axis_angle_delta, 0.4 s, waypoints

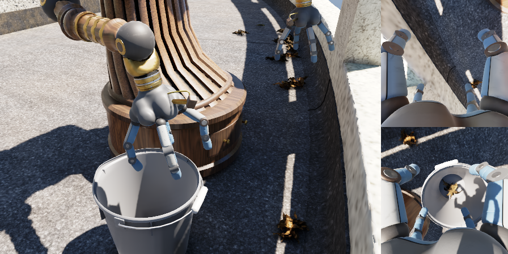R 316 -470 343, 28 3 -96, -72 -65 -23, 158, tips 0 -89 179, 88 0 179, 0 89 179, -89 0 179. L 425 331 404, 19 2 -98, -83 -54 -17, 195, tips 0 110 179, 110 0 179, 0 -110 179, -110 0 179. Camera 679 -973 797, -45 73 -52, 85 52 0

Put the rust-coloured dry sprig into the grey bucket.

right position: 7.5 6.9 1.0; rotation: 0.18 -0.44 0.88 14.5; gripper: 16.0; thumb: 0.0 -0.1 0.0; index: 0.1 0.0 0.0; middle: 0.0 0.1 0.0; ring: -0.1 0.0 0.0
left position: -1.0 -0.6 0.0; rotation: 0.28 -0.96 0.04 10.5
